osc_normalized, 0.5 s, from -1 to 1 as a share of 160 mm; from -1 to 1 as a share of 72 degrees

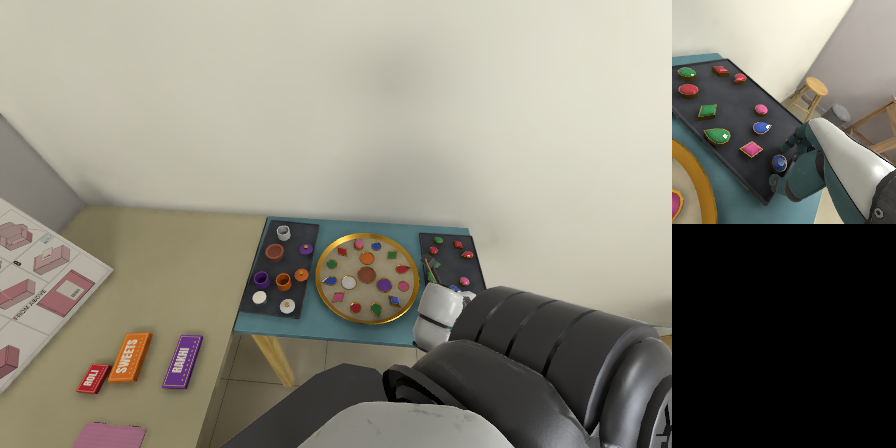R 137 -486 802, 15 -7 -99, -42 -91 0, 23, tips 15 21 124, 15 73 125, 6 44 74, -10 40 66, -21 39 60. Base. Head -36 50. Camera 51 -50 1547, 52 -37 -77, -58 -81 0

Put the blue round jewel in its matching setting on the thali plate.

[0.009, 0.000, -0.011, 0.000, 0.000, 0.000, 0.69, 0.000, 0.035, 0.000, 0.001, -0.042, 0.000, 0.000, 0.000, 0.000, 0.000, 0.000, 0.000, 0.000, 0.000, 0.000, 0.000, 0.000, 0.000, 0.000, 0.000]
